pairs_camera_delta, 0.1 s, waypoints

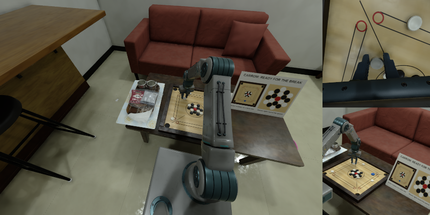R 195 -90 956, 0 58 81, 98 -17 12, 27. Base. Camera 1265, 0 -58 -82

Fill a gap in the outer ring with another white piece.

position x=+34 y=+10 z=-6 rotation rx=+0.0 ry=+5.1 rz=+7.1 grip=-4 | base forward=+0 left=+0 turn_left=+0.0
